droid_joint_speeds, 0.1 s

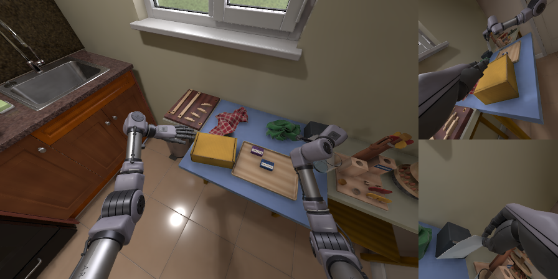R joints 20 28 85 -39 -64 62, 574 -606 188, 29 -56 -77, 42 -65 63, 0, tips 15 40 123, 21 50 124, 5 45 63, -12 42 56, -28 39 51. L joints 55 2 49 57 -96 -76, 655 111 114, 2 -32 -95, -7 94 -32, 29, tips 56 -104 74, 30 -143 97, 5 -153 102, -20 -144 98, -44 -122 85. Torso joints 462. Base. Head -6 54. Camera 233 -8 718, 58 -6 -81, -11 -99 0

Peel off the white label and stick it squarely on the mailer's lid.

[-0.24, -0.14, 0.77, 0.32, 0.09, -0.57, 1.00, 0.000, 0.000, 0.000, 0.000, 0.000, 0.000, 0.000, 0.000, 0.000, 0.000, 0.000, 0.000, 0.000, 0.000, 0.000, 0.03, 0.00, -0.05, 0.00, 0.01, -0.02, 0.70, 0.000, 0.000, 0.000, 0.000, 0.000, 0.000, 0.000, 0.000, 0.000, 0.000, 0.000, 0.000, 0.000, 0.000, 0.000, 0.000, 0.000, 0.000, 0.00, 0.00, 0.00]
